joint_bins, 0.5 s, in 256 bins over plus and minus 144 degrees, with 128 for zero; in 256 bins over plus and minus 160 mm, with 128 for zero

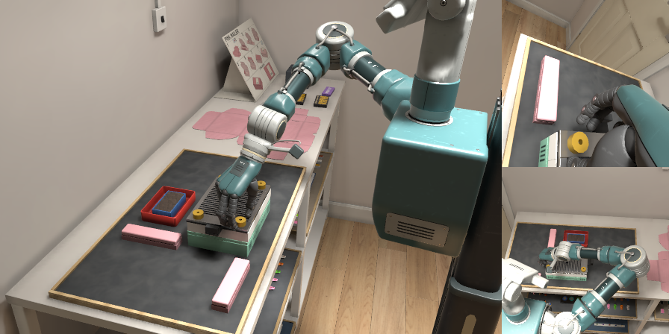R joints 109 39 -119 125 82 -33 18, 407 26 114, -1 -1 -100, 32 95 -1, 40, tips 15 19 125, 24 74 126, 6 74 125, -10 40 63, -21 39 56. Torso joints 647. Base. Camera 21 855 743, 35 -81 -48, -91 -41 2

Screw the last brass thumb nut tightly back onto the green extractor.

110 128 149 116 153 106 75 106 128 128 128 128 128 128 128 128 128 128 128 129 127 128 131 128 128 128 128
